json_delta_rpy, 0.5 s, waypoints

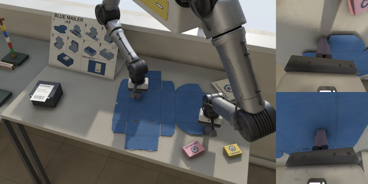R 75 -128 795, 0 0 -100, 83 -56 0, 0. L -87 218 795, -1 1 -100, 70 -71 -1, 0. Base. Camera 558 761 1778, -35 -64 -69, -87 49 -2

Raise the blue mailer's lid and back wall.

{"right": {"position": {"x": 0.0, "y": 0.1, "z": -8.0}}, "left": {"position": {"x": 2.7, "y": -1.9, "z": 6.1}, "rotation": {"roll": -2.5, "pitch": 0.0, "yaw": 0.0}}}
